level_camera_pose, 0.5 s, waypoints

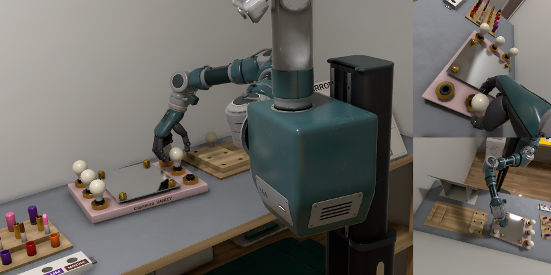R -135 583 1573, 23 97 8, -91 25 -34, 58, tips 14 10 124, 24 83 125, 6 83 125, -10 40 66, -22 39 59. Base. Camera 677, -2 32 95, 100 7 0
R466646643523597508409525466058t500500500i500500500m500500500r500500500l500500500 B500500500

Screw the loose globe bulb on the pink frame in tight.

R466646643509597523465525410058i500499500l500500499
